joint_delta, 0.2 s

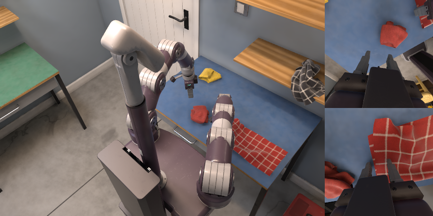R joints -32 93 -1 40 -4 48 35, 523 91 780, 3 -5 -100, 0 -100 5, 46. L joints 19 46 21 79 7 33 -70, 504 323 921, 4 -6 -100, -71 -70 1, 50. Torso joints 788. Base. Camera -296 -404 2066, 40 51 -76, 71 -70 -9

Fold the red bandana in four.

R500508497493500503500500 B500500500
